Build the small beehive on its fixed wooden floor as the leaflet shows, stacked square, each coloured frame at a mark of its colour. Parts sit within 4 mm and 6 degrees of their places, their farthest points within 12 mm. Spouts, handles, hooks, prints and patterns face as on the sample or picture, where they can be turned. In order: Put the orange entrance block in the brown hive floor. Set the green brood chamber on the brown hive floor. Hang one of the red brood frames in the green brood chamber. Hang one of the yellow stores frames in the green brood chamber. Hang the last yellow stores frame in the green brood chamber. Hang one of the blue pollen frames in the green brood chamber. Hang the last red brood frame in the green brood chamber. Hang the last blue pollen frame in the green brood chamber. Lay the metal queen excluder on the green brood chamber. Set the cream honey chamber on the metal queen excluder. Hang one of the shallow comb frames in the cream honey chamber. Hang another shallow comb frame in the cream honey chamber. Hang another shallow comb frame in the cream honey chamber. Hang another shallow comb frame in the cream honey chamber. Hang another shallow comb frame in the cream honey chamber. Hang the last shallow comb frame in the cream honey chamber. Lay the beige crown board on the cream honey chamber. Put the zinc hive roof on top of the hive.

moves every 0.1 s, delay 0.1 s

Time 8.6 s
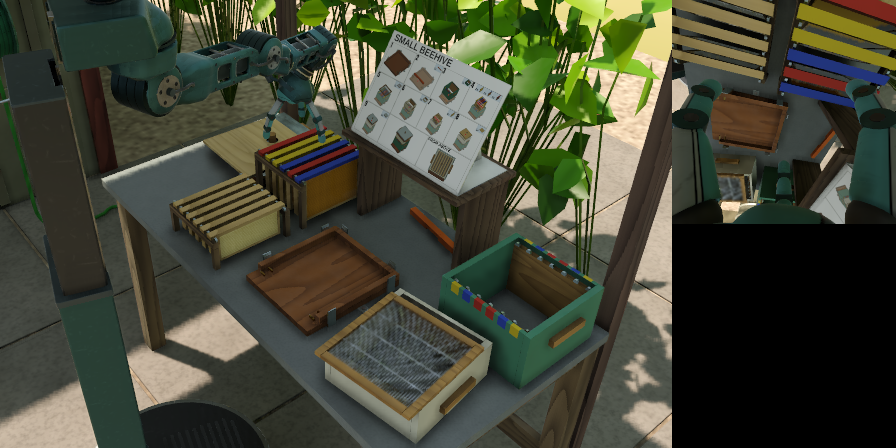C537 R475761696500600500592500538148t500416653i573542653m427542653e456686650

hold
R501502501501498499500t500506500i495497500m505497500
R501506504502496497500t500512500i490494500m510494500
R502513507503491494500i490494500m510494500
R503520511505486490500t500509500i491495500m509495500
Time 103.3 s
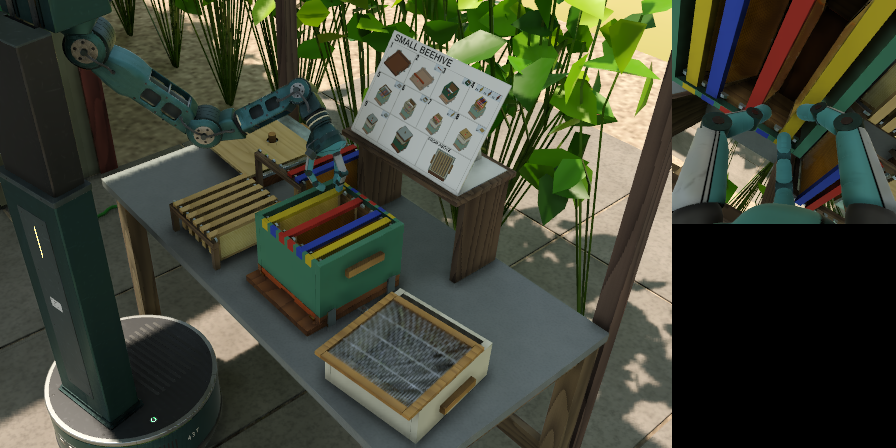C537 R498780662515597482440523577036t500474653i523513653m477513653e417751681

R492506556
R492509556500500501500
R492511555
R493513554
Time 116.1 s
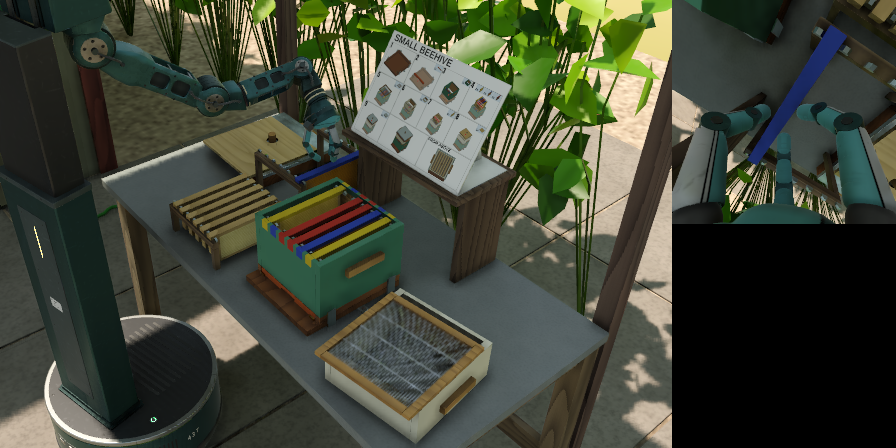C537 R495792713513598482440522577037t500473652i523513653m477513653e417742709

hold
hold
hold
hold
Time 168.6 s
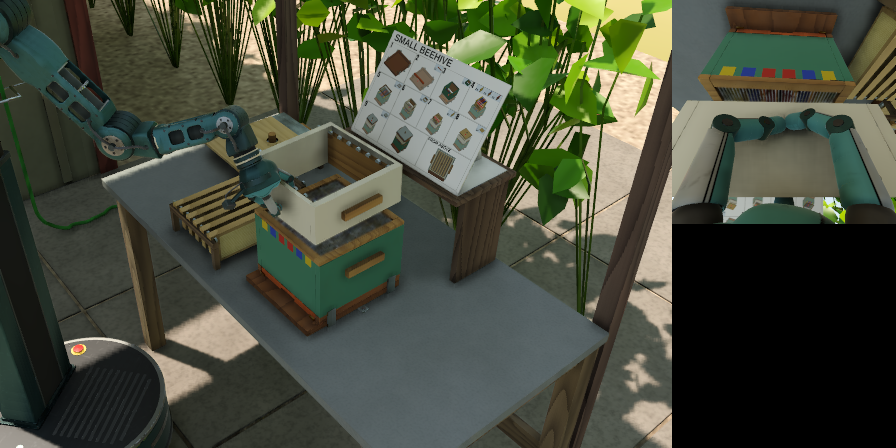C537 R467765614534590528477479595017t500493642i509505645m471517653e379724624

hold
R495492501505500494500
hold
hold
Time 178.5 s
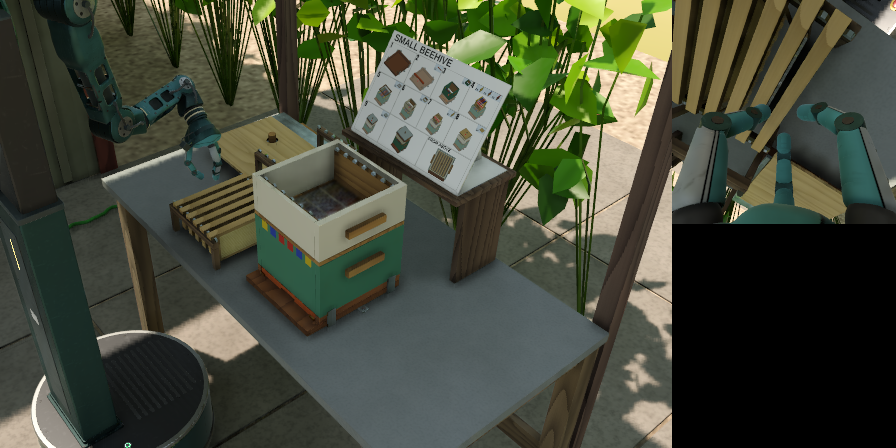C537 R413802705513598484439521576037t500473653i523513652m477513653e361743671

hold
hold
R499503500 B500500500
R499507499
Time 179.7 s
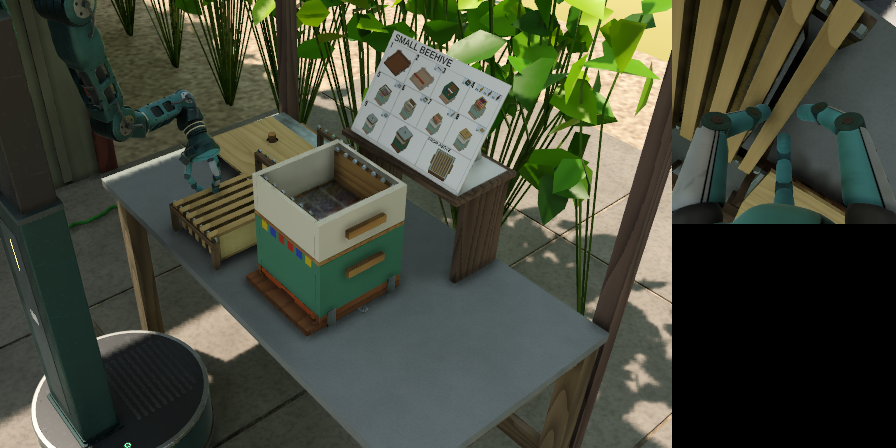C537 R411814704513598483439521576037t500473653i523513652m477513653e362742673

hold
hold
Rt500503500i498499501m503498500
Rt500506500i496498501m505497500
Rt500501500i496498500
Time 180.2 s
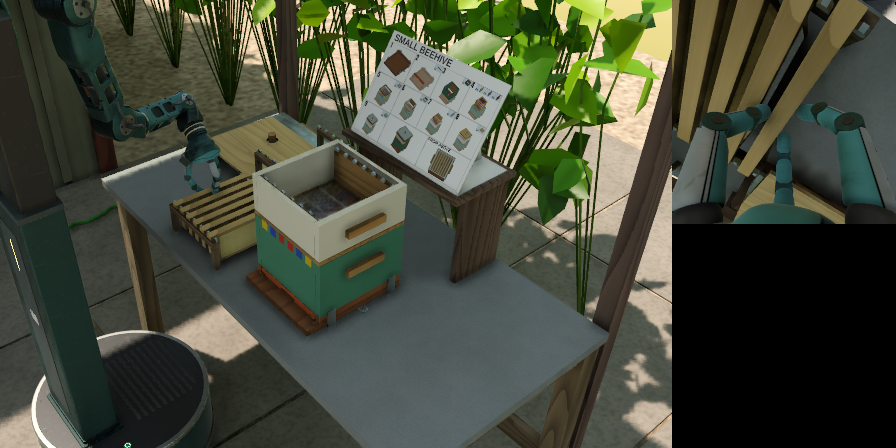C537 R411814704513598483439521577035t500474653i523513653m478513653e362742673

Rt500502499i498499499m502499499
Rt500508497i492495496m508495496
Rt500517493i483490490m518490490
Rt500523489i475486485m525486484
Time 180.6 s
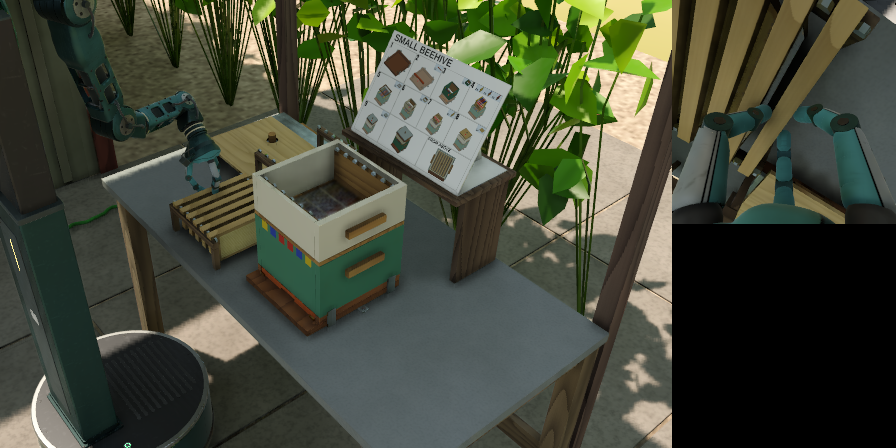C537 R411814704513598483439521577026t500475653i517510651m483510651e362742673

hold
Rt500524488
Rm518490488
hold
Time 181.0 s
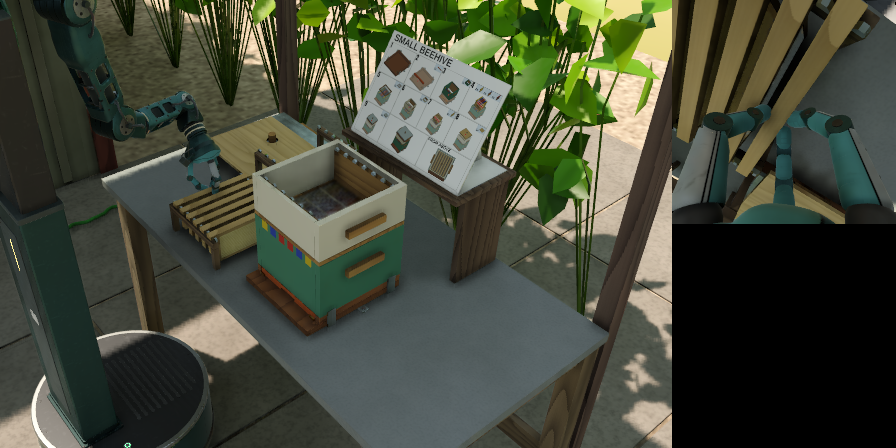C537 R411814704513598483439521576017t500474653i511506648m489506649e362742673

hold
R500496500
R499491501
R499481500501500501500
R500471499503500503500
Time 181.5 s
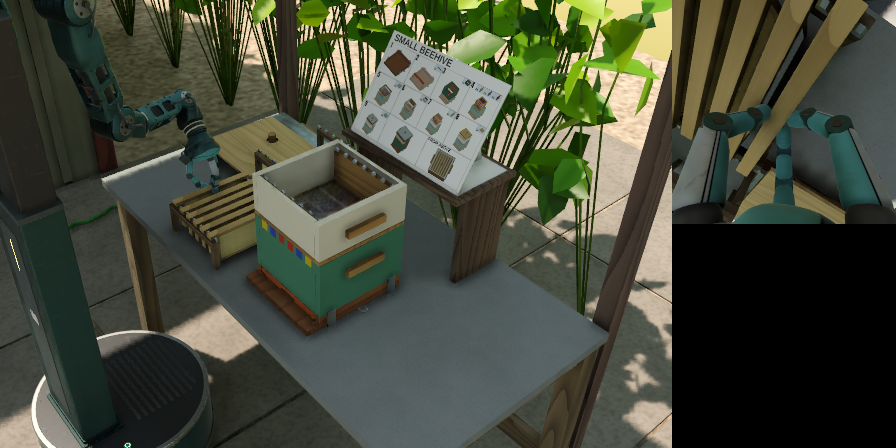C537 R411812705513598483439521577017t500474653i511506648m489506649e362742673

R503459496506500505500
R506452493508499506500
R511449488507499504500
R516450483504499502500
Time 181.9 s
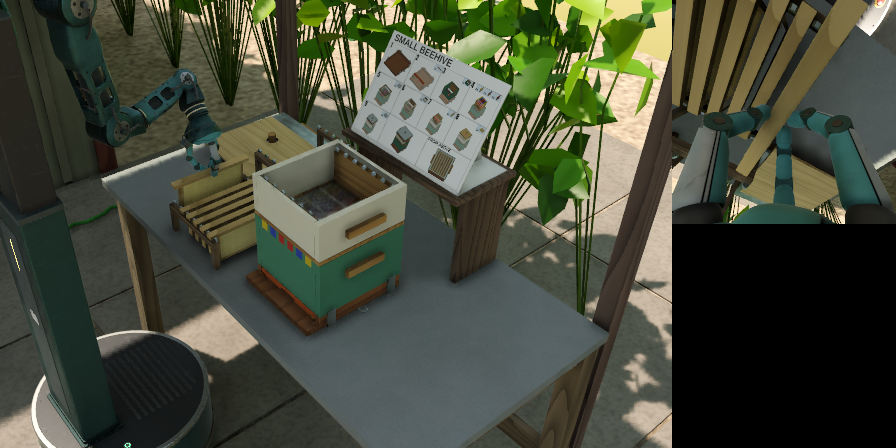C537 R413795703506600493438510577017t500474653i511506648m489506649e360743668

R520452478500499499500
R523455476496498496500
R525457474494498495500
R526458473493499495500
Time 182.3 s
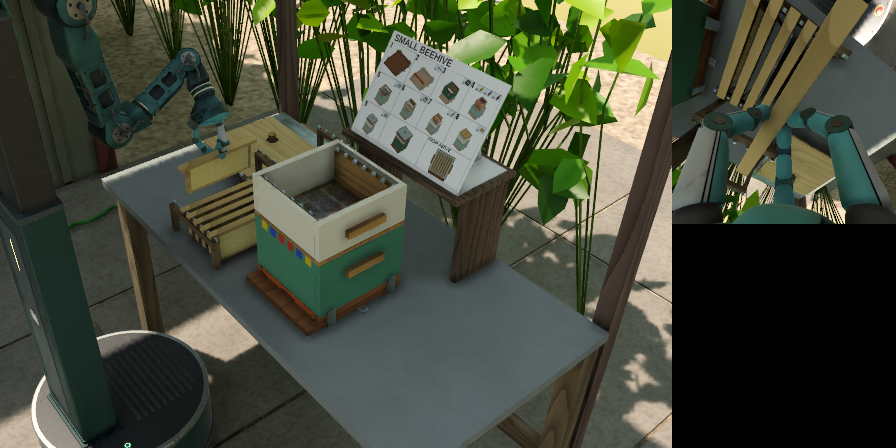C537 R421776694509599492436512576017t500474653i511506648m489506649e362743667

R527458472494500496500
R528458473495500496500
R530460473495501497500
R531462473496501498500
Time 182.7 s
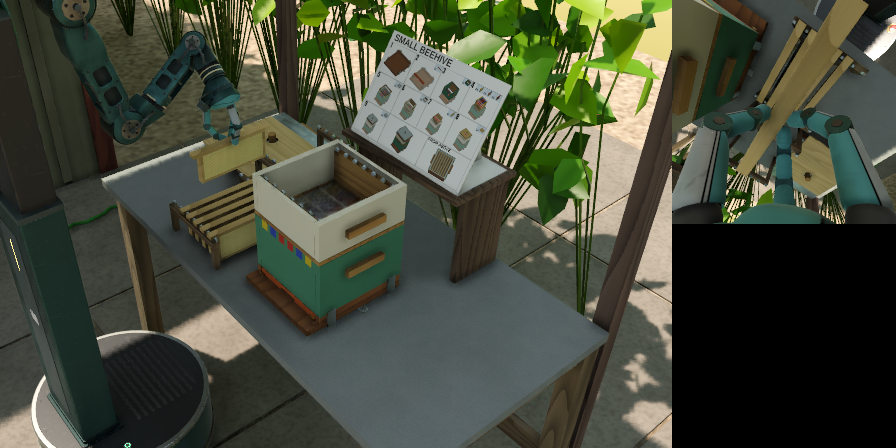C537 R432758682514598485437521575017t500474653i511506648m489506649e368742670

R533463472497501499500
R534464471498501499500
R536467471
R538470470499501500500
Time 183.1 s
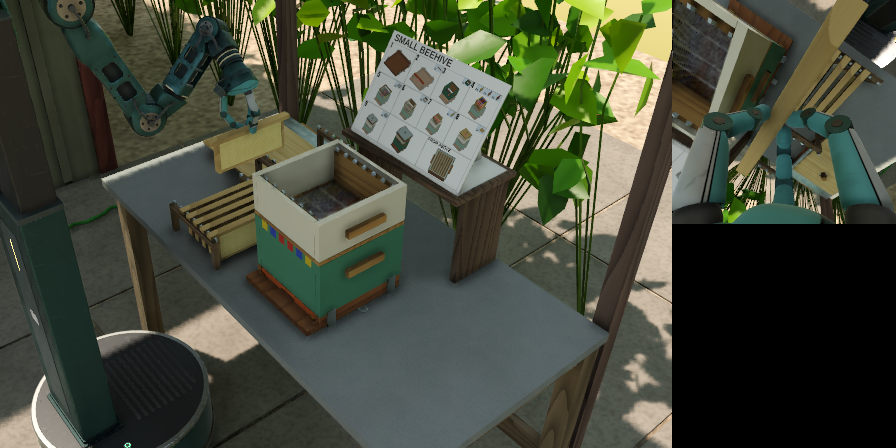C537 R446743670515597481438524575017t500474653i511506648m489506649e382738673

R540475468
R541479467500501500500
R542484467
R543488466
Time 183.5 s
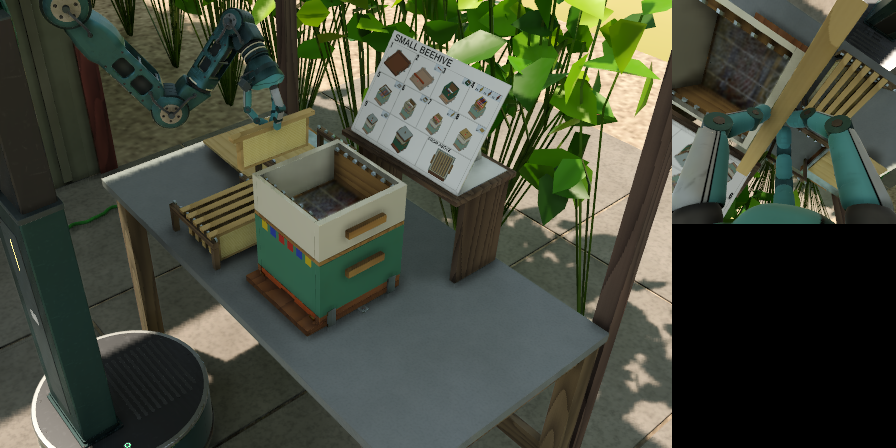C537 R463734657513597481439523576017t500474653i511506648m489506649e398730670

R543494465
R544497464501500499500
R544500465
R545501465
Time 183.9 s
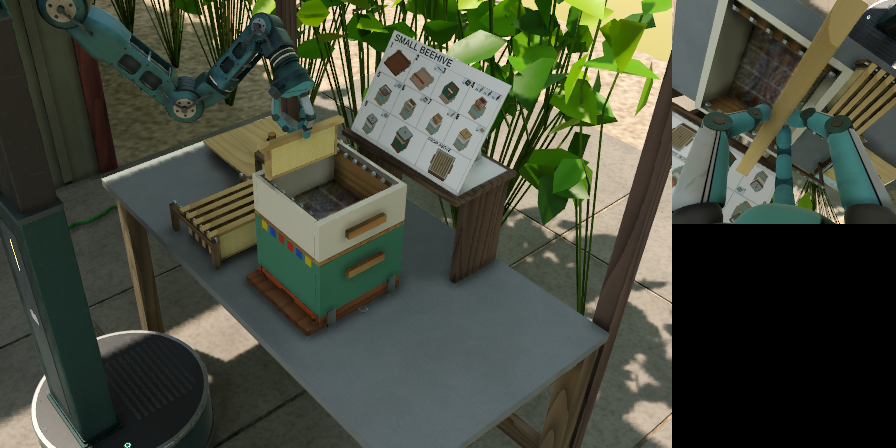C537 R481731642513597482439522576017t500474653i511506648m489506649e410722663

R545503465
R544504466
R539505469500501499500
R533505475
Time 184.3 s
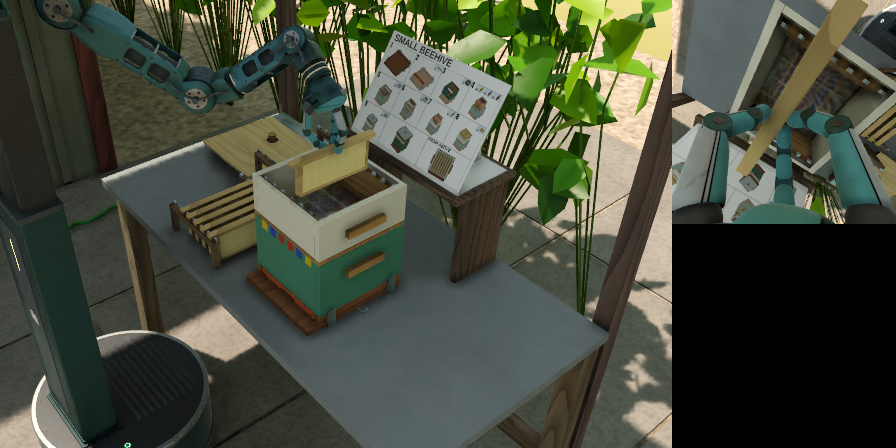C537 R499733627513598482439522576017t500474653i511506648m489506649e420711655

R523504482
R514502489
R506501496500500499500
R502500500
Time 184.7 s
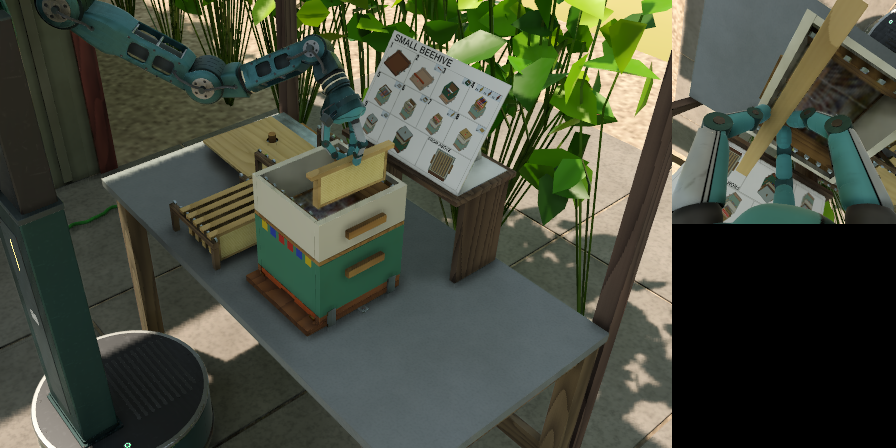C537 R507734619513598482440522577017t500474653i511506648m489506649e426702650

hold
hold
R500503501t500523490i486492491m514492491
R500509500500500499500t500519492i491495494m510494494
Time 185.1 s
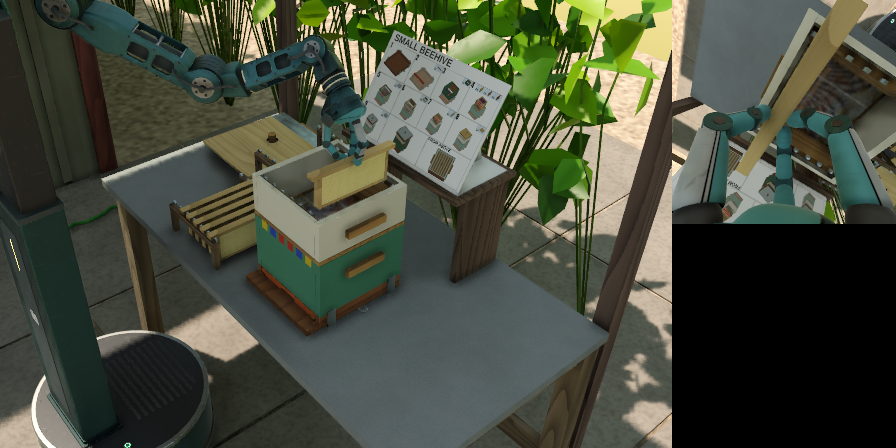C537 R507734620513597482440522577017t500474653i511506648m489506649e426702650

R500520500t500516494i494497497m507496497
R500529500500500499500t500514495i496498498m504498498
R500537500t500513495i498499499m502499498
R500540500t500512496i499500500m501499499
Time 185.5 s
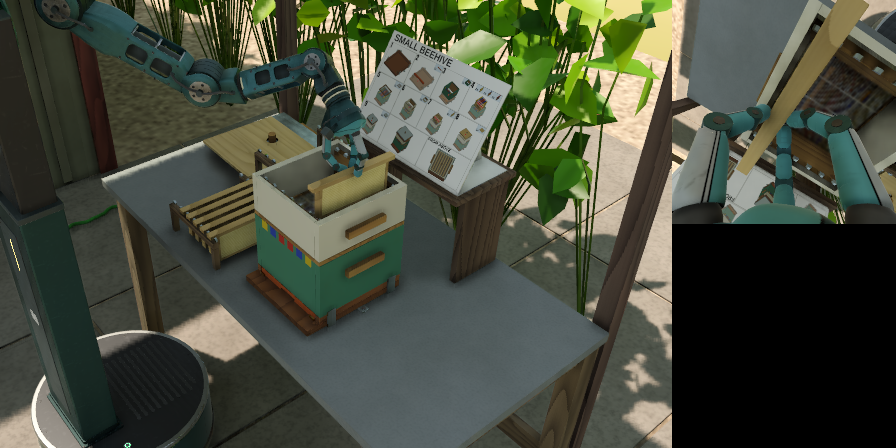C537 R508744620514597482440523577017t500473653i511506649m489506649e425704650

R500535500t500511496i501500500m501500500
R500528500m500500501
R500518500i501500500
R499512500t500510497
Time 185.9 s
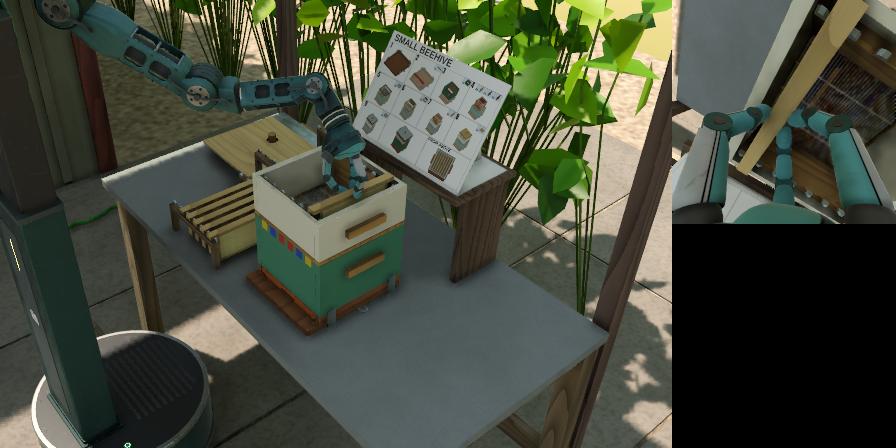C537 R508758619514597482440523577019t500474653i512507649m488507650e423707650

R499506500m500500499
R500504500t500509497i501500501
R501500499t500507497i503502501m497501500
R501499499t500503498i507504502m493504502
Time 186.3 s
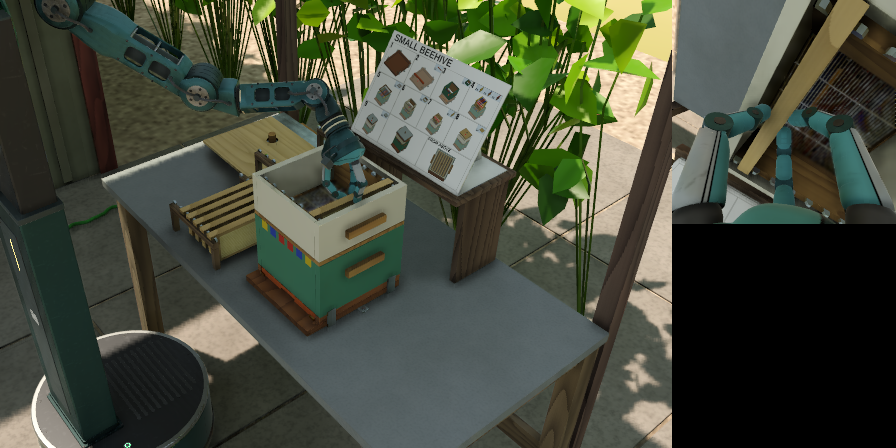C537 R508761619514597482440523577021t500474654i513507650m487507650e423707650

R501498499t500500499i509505503m491505503
Ri508505502m492505502
Ri506504502m493504502
Ri502501501m497502501
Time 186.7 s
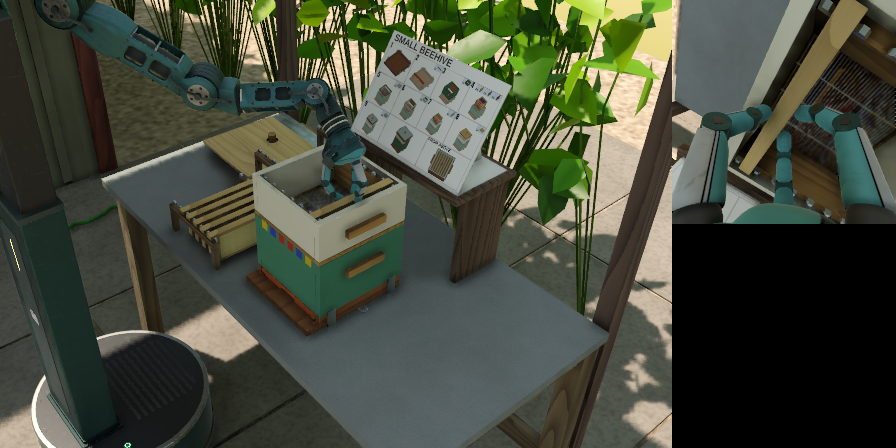C537 R508760619515597482440523577034t500474652i522512652m479512652e424706650

Rm499500500
Ri499500500
hold
hold
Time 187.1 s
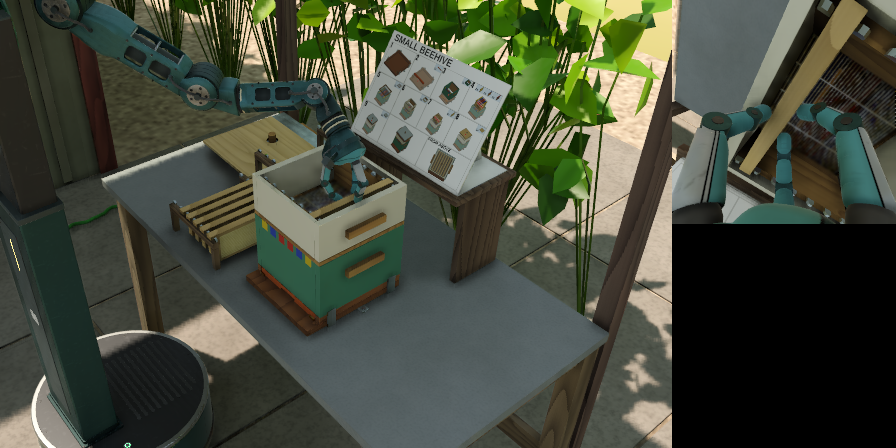C537 R508760619515597482440523577036t500474652i523513653m477513653e424706650

hold
R499495501
R497490503
R492485508499499499500
R484483514
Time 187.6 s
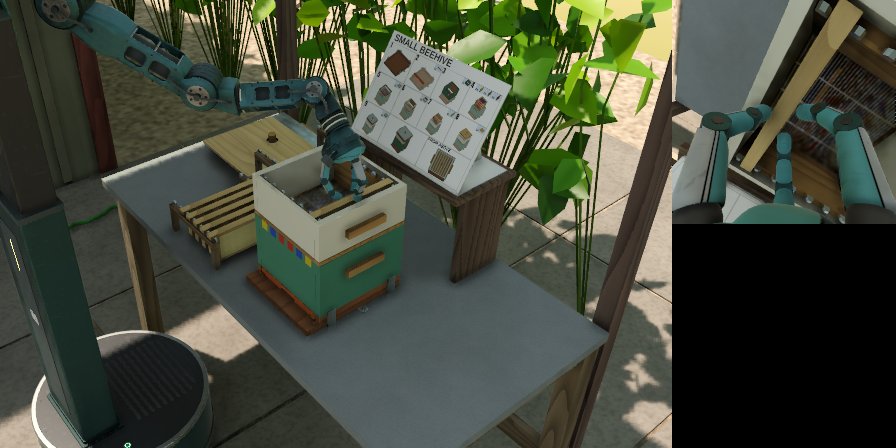C537 R508758619515597482440523577036t500474652i523513653m477513652e423707650

R474484523
R466486529499500499500
R461490534498500499500
R458494535
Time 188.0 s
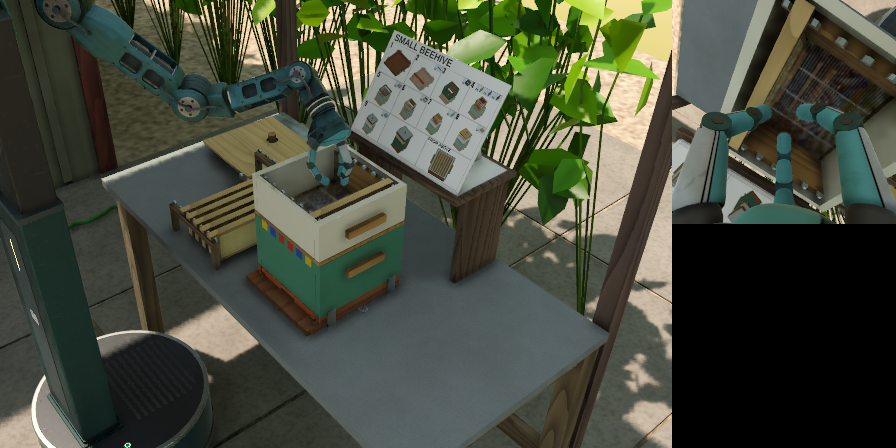C537 R498752628517597481440525576036t500474652i523513653m477513652e415718655

R457497536499500500500
R458499537499500500500
R458502537499500500500
R458505537499500500500
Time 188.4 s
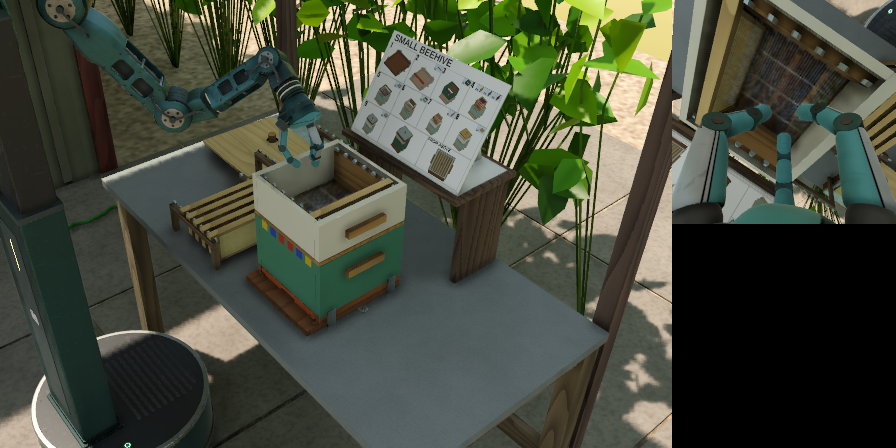C537 R481750643518596479440528575036t500474652i523513653m477513652e401729662

R459509536
R460513536499500501500
R462519535
R463524534
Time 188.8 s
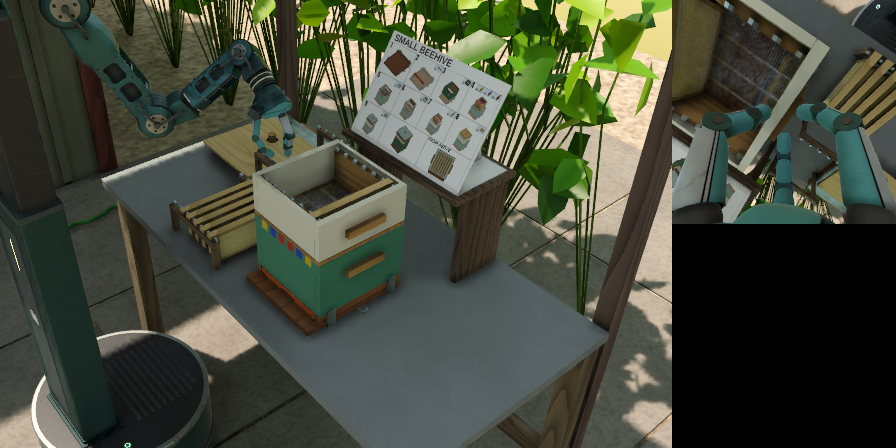C537 R464753658519596478440529575036t500474652i523513653m477513652e388736668

R464528531501500501500
R466532529
R467535527501501501500
R468538526502501502500
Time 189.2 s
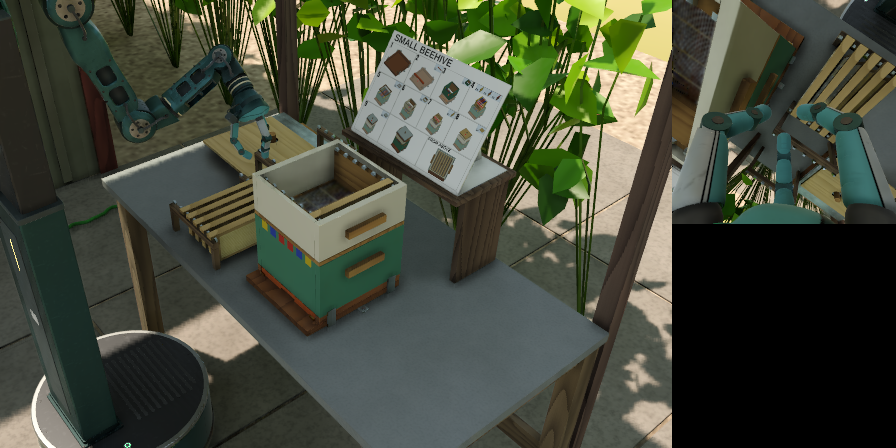C537 R450764671518596478440529575036t500474652i523513653m477513652e375741669

R470539525502500502500
R471540525502500502500
R470540525502500502500
R470540524
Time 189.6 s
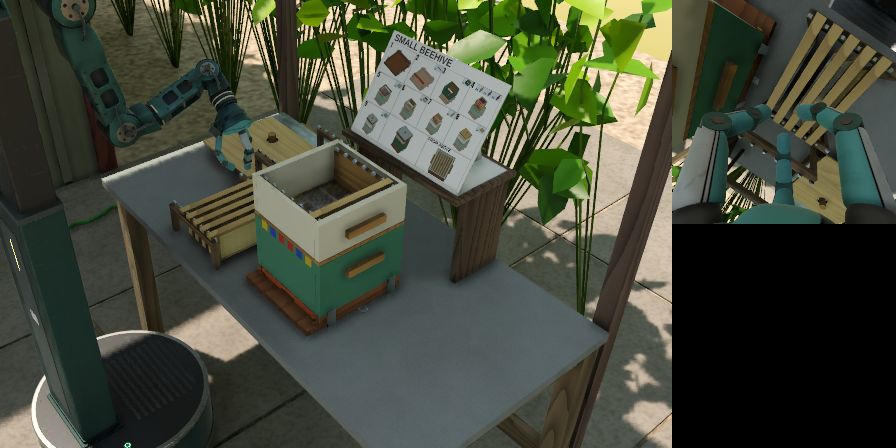C537 R437780682517596480440526576036t500474652i523513653m477513652e366743667

R470540524502500501500
R471540523502500502500
R474535520502500502500
R479530517
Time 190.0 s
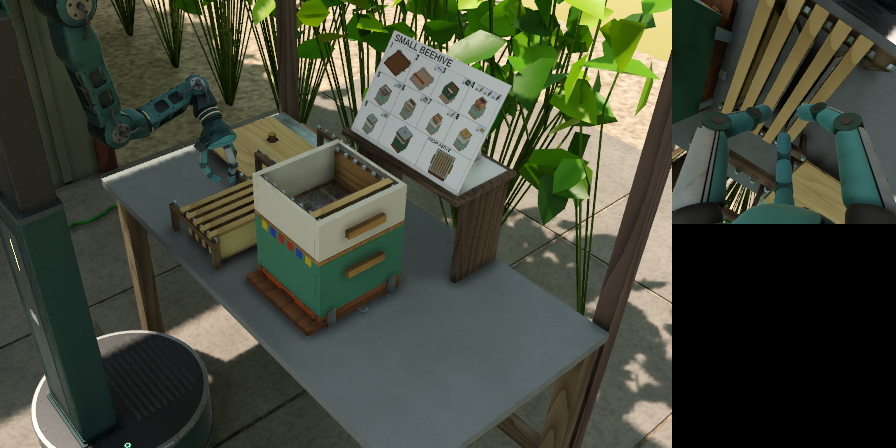C537 R424797692515597481440524576036t500474652i523513653m477513652e361743667

R485521512
R490513508501500501500
R495506504
R498502501
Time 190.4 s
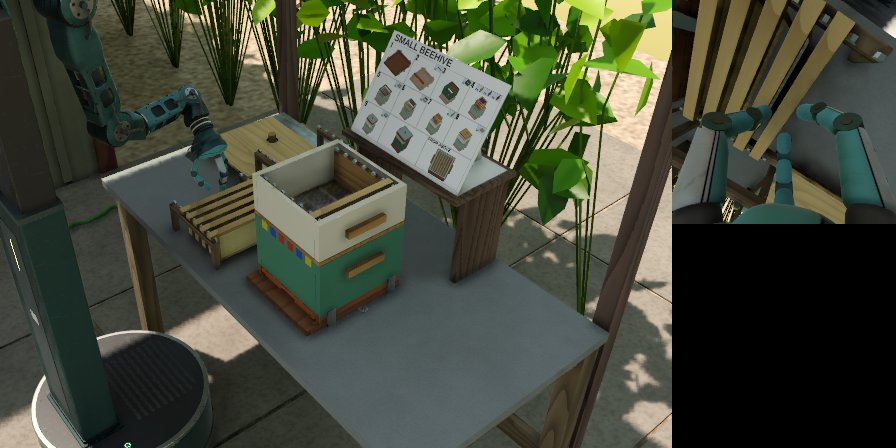C537 R417806697514597482439523576036t500474652i523513653m477513652e361743668

hold
hold
R500503500t500499500i501500500
R500506500
R501510500
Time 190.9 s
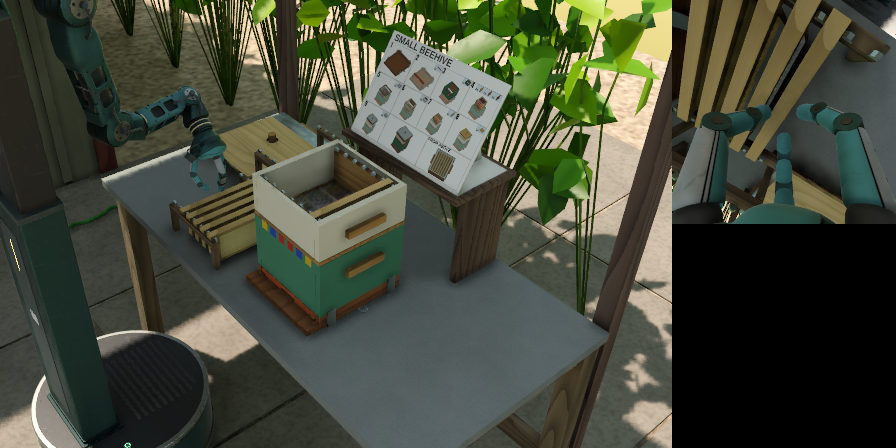C537 R417807697513598483439522576036t500474652i523513653m477513652e361743668

R501513500
R500513499
R500511500
R500508500
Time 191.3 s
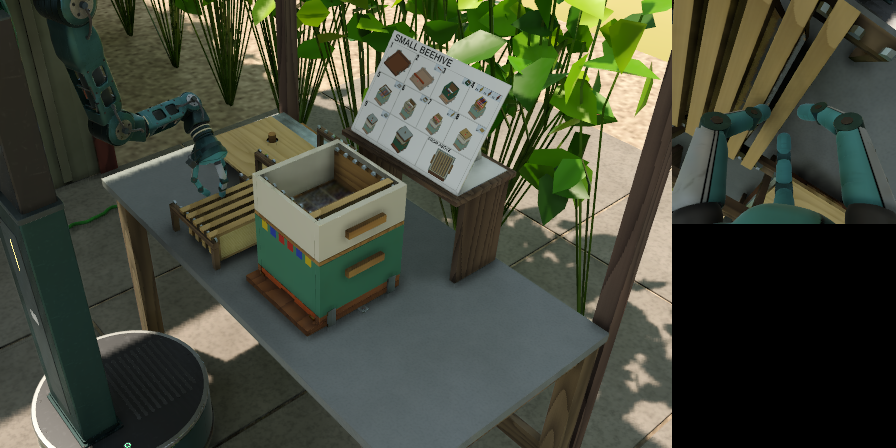C537 R417812697513598483439522576037t500473652i523513653m477513652e361743669

R500505500
hold
hold
R500500500t500502500i496498499m502499500
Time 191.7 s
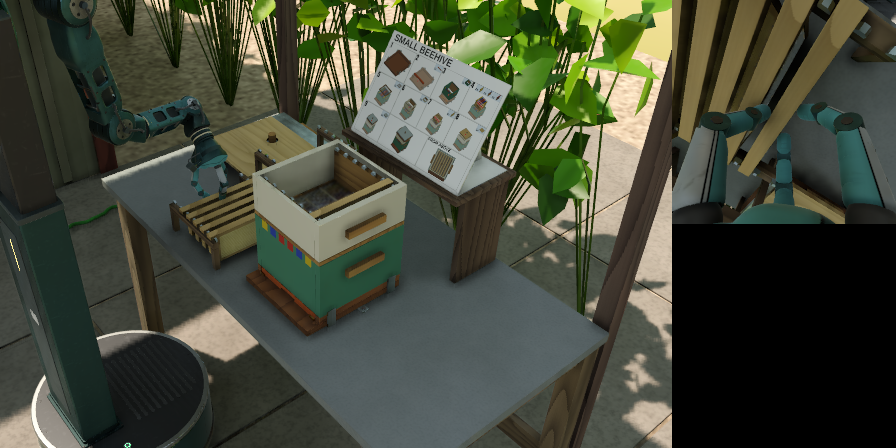C537 R417814697513598483439522576037t500473652i523513653m477513652e362743670

Rt500505500i495497499m504498500
hold
Rt500499500i496498500m504497500
Rt500505498i495497498m505497498
Rt500513494i485491492m515491492
